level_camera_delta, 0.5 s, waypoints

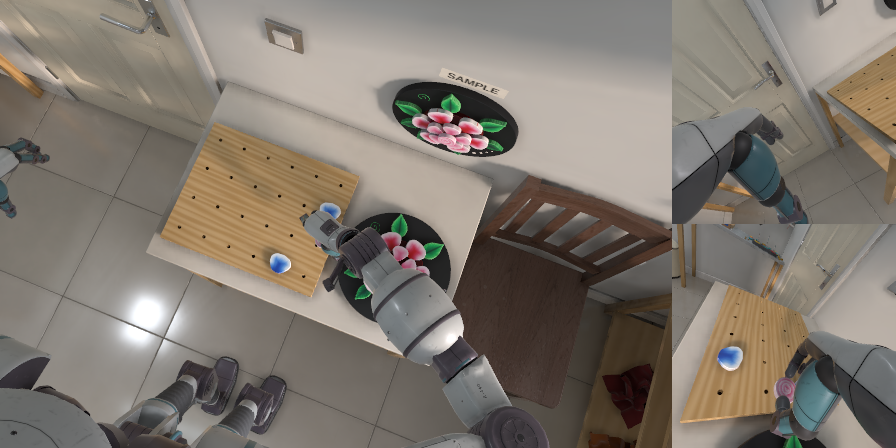R -28 1328 271, 0 100 -1, -65 0 76, 20, tips 24 30 134, 25 85 136, 9 54 80. L -701 1176 370, 0 100 1, -36 1 -93, 119, tips 22 14 152, 30 -130 154, 6 -130 154. Base. Camera 1412, 0 97 23, 100 0 0

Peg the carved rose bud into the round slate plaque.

R639501457501593500485t500506497i501492497m500501498 L500500500499500500500 B500500500
